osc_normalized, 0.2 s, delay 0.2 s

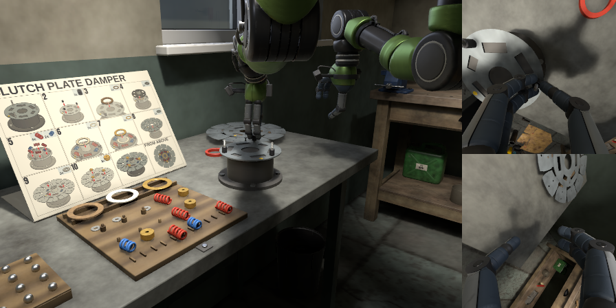R 408 -435 148, 52 -33 -79, 66 -43 61, 60, tips 0 -39 145, 12 38 146, -12 38 146. L 501 -210 91, -3 6 -100, 42 -90 -7, 1, tips 0 9 145, 12 -11 146, -12 -7 147. Base. Camera -85 524 347, 64 -70 -32, -74 -68 -1

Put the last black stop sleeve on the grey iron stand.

[0.000, 0.000, 0.000, 0.000, 0.000, 0.000, 0.04, 0.000, 0.000, 0.000, 0.000, 0.000, 0.000, 0.000, 0.000, 0.000, 0.002, 0.000, 0.001, 0.000, 0.000, 0.000, 1.00, 0.000, 0.000, 0.000, 0.000, 0.000, 0.000, 0.000, 0.000, 0.000, 0.000, 0.000, 0.000]
